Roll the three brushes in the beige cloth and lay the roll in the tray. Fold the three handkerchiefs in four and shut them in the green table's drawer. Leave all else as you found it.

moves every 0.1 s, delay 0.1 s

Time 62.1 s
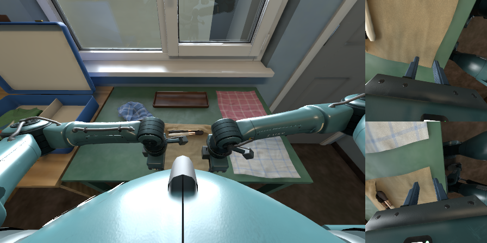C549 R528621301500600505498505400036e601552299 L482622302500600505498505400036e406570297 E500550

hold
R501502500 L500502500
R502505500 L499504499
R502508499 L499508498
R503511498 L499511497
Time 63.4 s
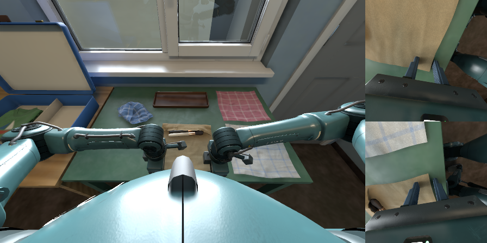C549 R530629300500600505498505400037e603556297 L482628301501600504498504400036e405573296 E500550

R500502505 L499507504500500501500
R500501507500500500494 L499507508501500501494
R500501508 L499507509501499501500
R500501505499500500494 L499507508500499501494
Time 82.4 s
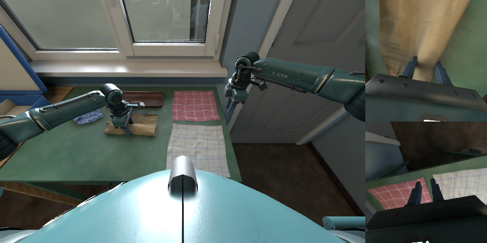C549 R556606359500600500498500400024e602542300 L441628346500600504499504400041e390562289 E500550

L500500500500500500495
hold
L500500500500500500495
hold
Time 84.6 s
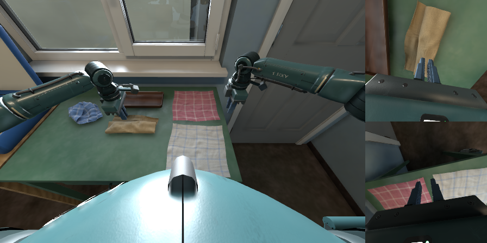C549 R556606359500600500498500400024e602542300 L440607349500599511499511401006e387554288 E500550

L500500500500500500505
L500500500500500500505
L500500500500500500490 B500503500
B500507500
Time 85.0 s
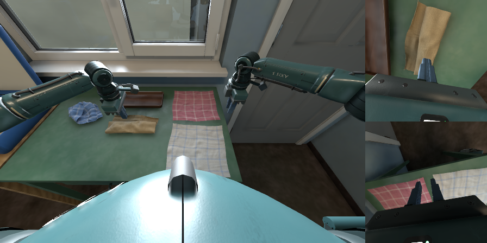C549 R556606359500600500498500400024e602542300 L440607349500599511498511401000e386554288 E500550

B500512500
B500516500
B500521500
B500524500
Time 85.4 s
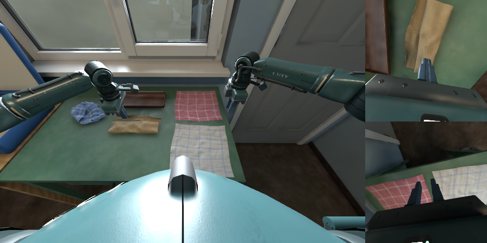C549 R556606359500600500498500400024e601542300 L439607349500599511499511401000e385554288 E500550

B500527500
B500530500
B500533500
B500535500
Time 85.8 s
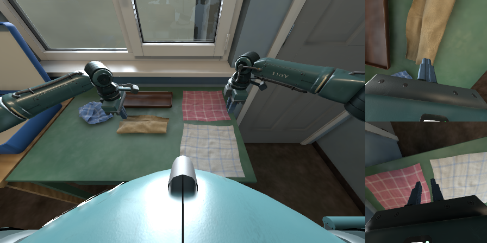C549 R556606359500600500498500400024e600542300 L439607349500599511498511401000e385554288 E500550

B500537500
B500539500
B500539500
B500539501
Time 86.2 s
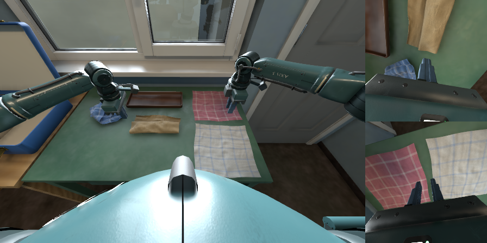C549 R556606359500600500498500400024e600542300 L440607349500599511498511401000e385554288 E500550

B500539501
B500538500
B500537500
B500535500
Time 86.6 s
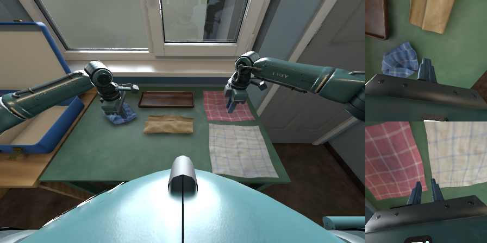C549 R557606359500600500498500400024e600542300 L440607349500599511498511401000e385554288 E500550

B500533500
B500530500
B500528500
B500524500
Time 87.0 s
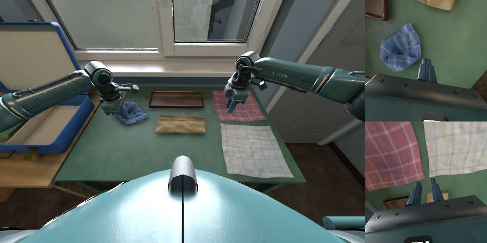C549 R556606359500600500498500400024e601542300 L440607349500599511498511401000e385554288 E500550

B500520500
B500516500
B500512500
B500508500
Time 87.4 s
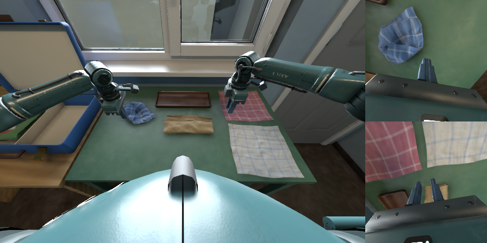C549 R556606359500600500498500400024e602542300 L440607349500599511498511401000e386554288 E500550

hold
hold
hold
R497502499500500500540 L507501500500500500540
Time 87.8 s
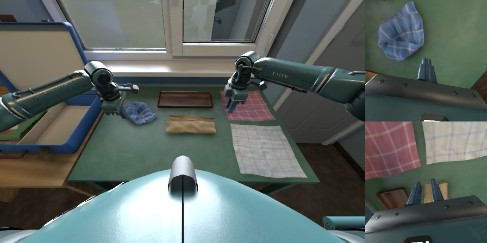C549 R556606359500600500498500400024e602542300 L439607349500599511498511401000e387554288 E500550

R494503497500500500540 L515503500499500500540
R489506493500500500540 L529507501498500500540
R485509491500500500540 L539509502497500500540
R481511490500500500540 L547510501497500501540
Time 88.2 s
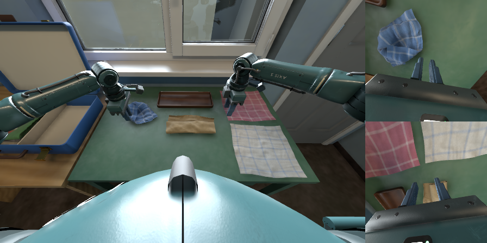C549 R553608357500600500498500400052e601543301 L448609349501600509499509400026e394557294 E500550

R481511489500500500536 L548511501497500501540
R481511489 L550511502497500500540
R481511489 L549511502497500500540
R481511490 L548510501497500500535
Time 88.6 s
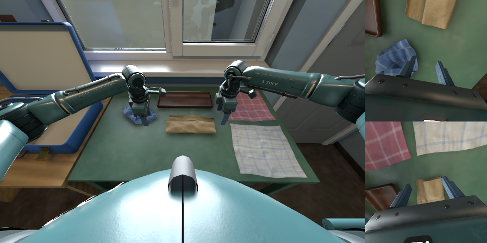C549 R545612352500600500498500400088e598546302 L469614349500600504499504400062e409561304 E500550

R482510490 L544509501497500500500e537503515
R486507493 L533507501
R492505496 L522505501
R496503498 L511502501
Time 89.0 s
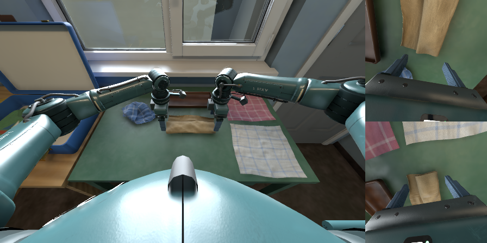C549 R538616349500600500498500400092e596548303 L485617349499600500499500400092e422562308 E500550

hold
hold
hold
hold
hold
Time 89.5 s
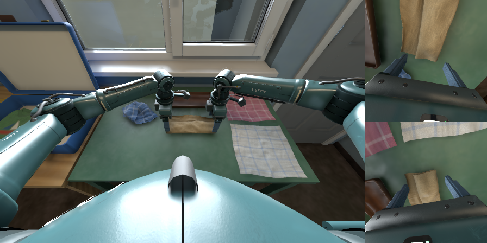C549 R538617349500600500498500400092e596548303 L487618349500600501499501400092e423562308 E500550

L499500500
hold
L499500500499500500500
L500500500
hold
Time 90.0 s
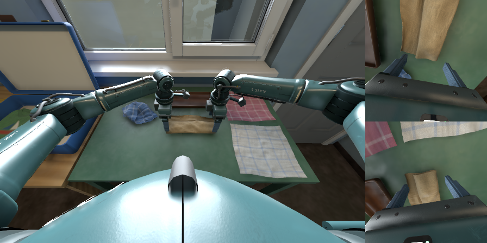C549 R538617349500600500498500400092e596548303 L486618349500600500499500400092e423562308 E500550

hold
R500502500 L500503500
R500506500 L501507500
R500513500 L501512499
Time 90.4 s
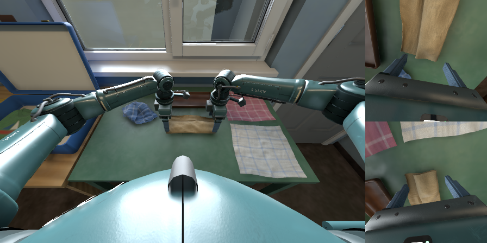C549 R538618349500600500498500400092e595548303 L487619349500600500499500400092e423563308 E500550

R500518501 L502516499
R500519501 L501519499
R500518501 L502519499
R500514501 L501515499
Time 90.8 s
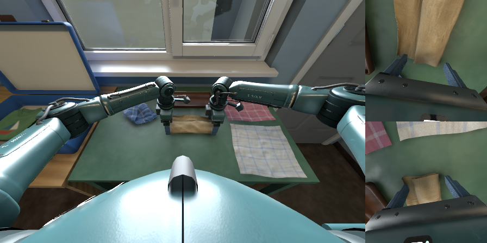C549 R538625349500600500498500400092e594552303 L487626349500600500499500400092e424566307 E500550

R500509501 L501509500
R500505500 L500504501
hold
hold
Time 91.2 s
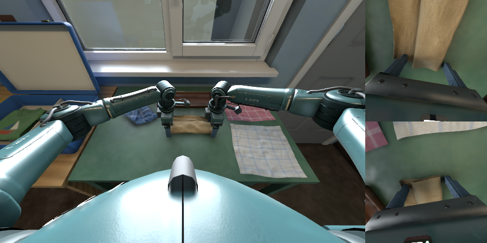C549 R538628349500600500498500400092e594553303 L488628349500600500499500400092e425567307 E500550

hold
R500499500500500500492 L500500500500500500492
L501500500
R499500501500500500492
R499500501500500500492 L500500500500500500492
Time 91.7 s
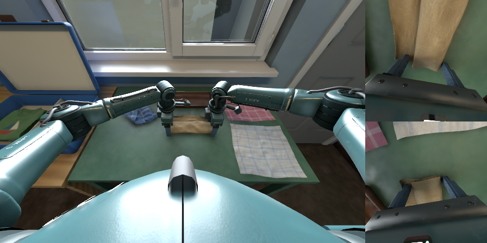C549 R538628349500600500498500400084e593553304 L488628349500600500499500400084e425567307 E500550

R500500500 L500500500
R500500500500500500492 L500500500500500500492
R500500500
R500500500500500500492 L500500500500500500492
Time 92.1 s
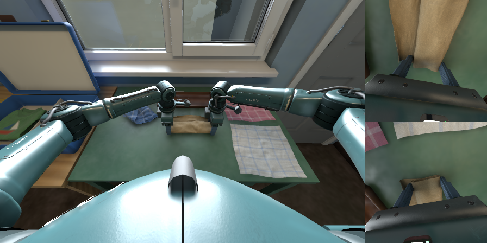C549 R538628350500600500498500400068e593553304 L488628349500600500499500400068e425567307 E500550

hold
R500500500500500500492 L500500500500500500492
hold
R500500500500500500492 L500500500500500500492
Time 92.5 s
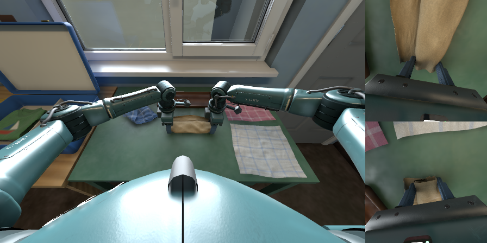C549 R538628349500600500499500400053e593553304 L488628349500600500499500400053e425567307 E500550

hold
R500500500500500500492 L500500500500500500492
hold
R500500500500500500492 L500500500500500500492
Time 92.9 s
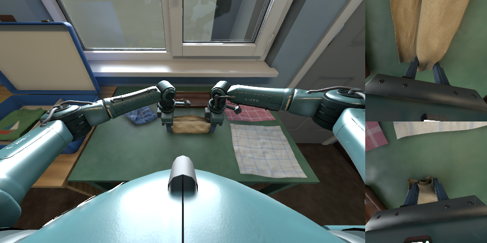C549 R538628349500600500498500400037e593553304 L488628349500600500499500400037e425567307 E500550

hold
R500500500500500500492 L500500500500500500492
hold
R500500500500500500492 L500500500500500500492
